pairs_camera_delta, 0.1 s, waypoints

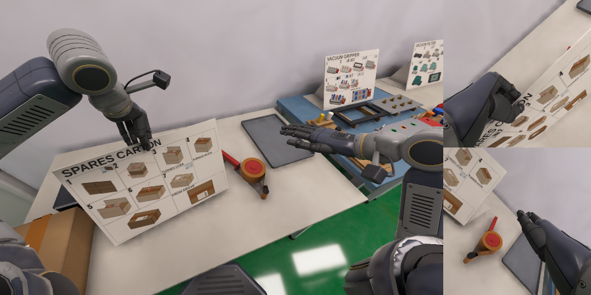R 249 30 475, -16 51 85, -60 -73 33, 30, tips 55 104 74, 27 143 97, 5 153 102, -17 145 98, -40 123 85. L -206 -8 438, 8 84 53, 31 49 -82, 0, tips 16 -38 123, 21 -51 125, 4 -48 125, -13 -46 122, -27 -49 109. Base. Head -3 47. Camera 1381, 0 -68 -73

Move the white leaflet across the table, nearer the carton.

R: position x=+0 y=+0 z=+0 rotation rx=+0.0 ry=-0.1 rz=-0.2 grip=-1 thumb thumb_x=+0 thumb_y=+0 thumb_z=+0 index index_x=-1 index_y=-1 index_z=+1 middle middle_x=+0 middle_y=-1 middle_z=+1 ring ring_x=+0 ring_y=+0 ring_z=+0 little little_x=+0 little_y=+0 little_z=+0 | L: position x=+10 y=+25 z=-3 rotation rx=-0.5 ry=-0.4 rz=-1.2 thumb thumb_x=+4 thumb_y=-27 thumb_z=-13 index index_x=-2 index_y=+17 index_z=-8 middle middle_x=+1 middle_y=+8 middle_z=-4 ring ring_x=+0 ring_y=+1 ring_z=-1 little little_x=+0 little_y=+0 little_z=+0 | base forward=+0 left=+0 turn_left=+0.0 | head pan=-0.8 tilt=-0.4
